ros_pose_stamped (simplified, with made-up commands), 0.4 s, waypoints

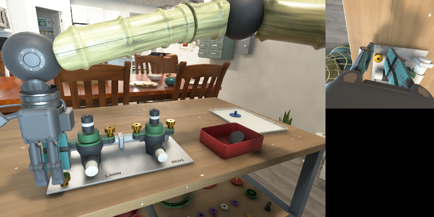R 623 428 851, 0 0 -100, 93 -37 0, 38. Camera 221 424 1105, 79 -53 -31, -55 -83 4
pose: {position: {x: 0.6227, y: 0.4282, z: 0.8507}, orientation: {x: 0.827, y: 0.563, z: 0.000, w: 0.000}}
gripper: {position: 0.0382}

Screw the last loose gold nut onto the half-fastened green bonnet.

pose: {position: {x: 0.6231, y: 0.4274, z: 0.8420}, orientation: {x: 0.827, y: 0.562, z: 0.001, w: 0.001}}
